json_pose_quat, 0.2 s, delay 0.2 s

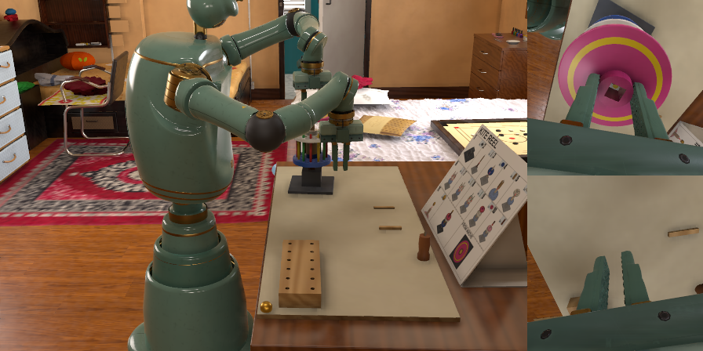R 476 -242 181, 0 -1 -100, 100 7 0, 15. L 403 29 263, 0 0 -100, 99 17 0, 35. Base. Camera 382 -1775 730, -7 93 -35, 100 6 -3
{"right": {"position": [0.476, -0.242, 0.181], "rotation": [0.004, 0.681, 0.732, -0.001], "gripper": 0.015}, "left": {"position": [0.403, 0.029, 0.263], "rotation": [0.000, 0.645, 0.764, -0.001], "gripper": 0.035}, "base": [0.000, 0.000, 0.000]}

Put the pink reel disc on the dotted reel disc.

{"left": {"position": [0.403, 0.029, 0.242], "rotation": [-0.002, 0.646, 0.763, 0.002], "gripper": 0.025}}
